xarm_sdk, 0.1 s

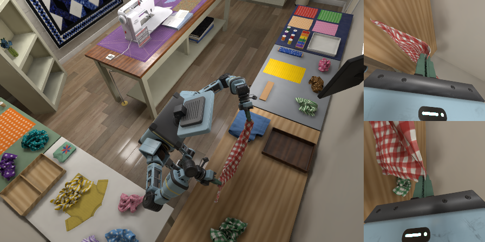R 534 -272 419, 74 20 -64, 61 17 77, 2. L 536 217 416, 54 -54 -64, 45 -46 77, 2. Base. Camera 609 -642 1576, -34 46 -82, 87 49 -8
right.set_servo_cartesian([533.9, -272.0, 418.9, 129.5, 0.4, 105.5])
right.set_gripper_position(15)
left.set_servo_cartesian([536.3, 216.8, 415.5, 130.0, -0.2, 45.2])
left.set_gripper_position(15)
base.move(0.0, 0.0, 0.0)

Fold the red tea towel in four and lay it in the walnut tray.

right.set_servo_cartesian([533.8, -272.0, 419.0, 129.5, 0.4, 105.5])
right.set_gripper_position(6)
left.set_servo_cartesian([536.0, 216.9, 415.8, 130.1, -0.2, 45.2])
left.set_gripper_position(13)
base.move(0.0, 0.1, 0.0)
